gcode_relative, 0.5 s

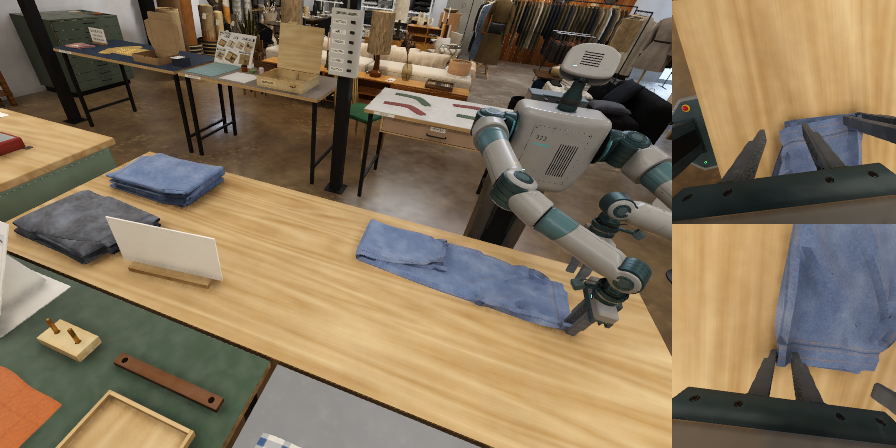R 654 100 836, -14 0 -99, -99 4 14, 27. L 475 124 890, 14 0 -99, 99 -4 14, 66. Base. Camera 1450 -450 1617, -77 -20 -61, -31 95 8

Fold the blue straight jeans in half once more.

T1 G91 G1 X-3.4 Y0.1 Z-0.2 A-0.2 B2.0 C0.0 S20.9
